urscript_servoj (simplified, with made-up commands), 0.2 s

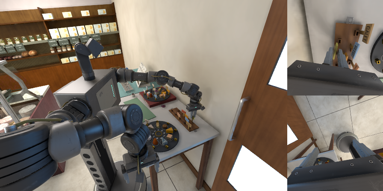R joints 136 51 -130 129 -72 19 -137, 410 -360 1141, 0 0 -100, -88 -47 0, 110. L joints 89 5 -142 32 -54 41 -116, 698 277 930, 0 0 -100, -92 -39 0, 17. Torso joints 827. Base. Camera 519 -637 1667, -21 84 -50, 98 19 -9
right: servoj([2.3724, 0.8979, -2.2738, 2.2496, -1.2481, 0.3396, -2.3987])
right: rq_move(0)
left: servoj([1.5455, 0.0960, -2.4800, 0.5564, -0.9449, 0.7188, -2.0224])
left: rq_move(216)
set_torso([0.827])
set_base([0.000, 0.000, 0.0000])

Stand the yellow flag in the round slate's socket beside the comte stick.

left: servoj([1.5313, 0.0907, -2.4878, 0.5411, -0.9325, 0.7228, -2.0178])
set_base([0.000, 0.000, 0.0002])
